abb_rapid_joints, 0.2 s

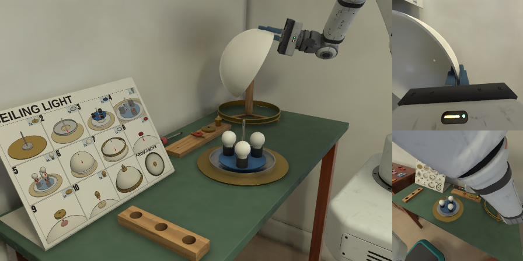R joints 49 45 92 102 97 -48, 620 -318 371, 78 59 22, -20 -11 97, 7. Torso joints 516. Base. Camera -10 744 497, 61 -70 -37, -76 -65 -1
MoveAbsJ [49.3,44.8,91.5,101.6,96.9,-48.1], vmax, fine, tool0;
g_MoveTo 6.9;
Set_torso [516.0];
Set_base [0.0,0.0,0.0];

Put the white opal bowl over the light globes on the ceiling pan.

MoveAbsJ [47.8,41.4,98.1,97.8,101.1,-51.2], vmax, fine, tool0;
g_MoveTo 0.2;
